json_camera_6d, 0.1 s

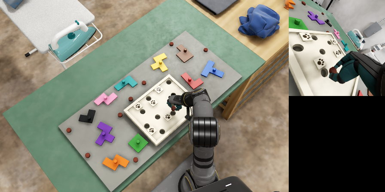R 136 54 1382, 3 45 89, -85 -45 26, 8, tips 13 24 104, 13 53 105, 6 37 54. Base. Camera 1323, -3 -46 -89
{"arm": {"position": [0.136, 0.054, 1.382], "rotation": [-0.521, 0.769, -0.369, -0.853, -0.452, 0.261], "gripper": 0.008, "thumb": [0.013, 0.024, 0.104], "index": [0.013, 0.053, 0.105], "middle": [0.006, 0.037, 0.054]}, "base": [0.000, 0.000, 0.000]}

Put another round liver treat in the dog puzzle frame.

{"arm": {"position": [0.135, 0.067, 1.384], "rotation": [-0.517, 0.769, -0.376, -0.855, -0.446, 0.264], "gripper": 0.000, "thumb": [0.014, 0.035, 0.101], "index": [0.014, 0.043, 0.102], "middle": [0.006, 0.037, 0.054]}, "base": [0.000, 0.000, 0.000]}
